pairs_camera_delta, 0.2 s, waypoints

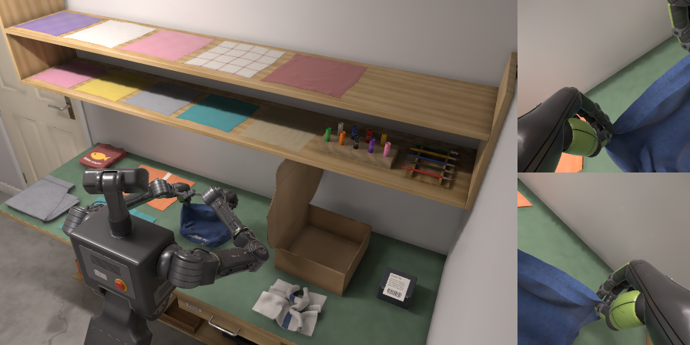R -144 154 1913, 10 71 70, 30 -69 65, 0, tips 16 43 122, 21 58 125, 4 56 125, -13 53 122, -27 54 109. L -321 133 1962, 11 70 71, -38 69 -62, 0, tips 15 -45 122, 21 -52 125, 4 -55 125, -12 -49 122, -27 -50 109. Base. Camera 1384, 0 -82 -58

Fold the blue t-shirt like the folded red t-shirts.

R: position x=-3 y=+0 z=-6 rotation rx=+0.3 ry=+0.1 rz=-0.1 grip=+1 thumb thumb_x=+1 thumb_y=+10 thumb_z=-4 index index_x=-1 index_y=-7 index_z=-2 middle middle_x=+1 middle_y=-3 middle_z=-1 ring ring_x=+0 ring_y=+1 ring_z=+0 little little_x=+0 little_y=+1 little_z=+0 | L: position x=-3 y=+0 z=-6 rotation rx=+0.3 ry=+0.1 rz=-0.2 thumb thumb_x=+1 thumb_y=-8 thumb_z=-4 index index_x=-1 index_y=+7 index_z=-3 middle middle_x=+0 middle_y=+5 middle_z=-2 ring ring_x=+0 ring_y=-1 ring_z=+0 little little_x=+0 little_y=-1 little_z=+0 | base forward=-43 left=+4 turn_left=+0.1
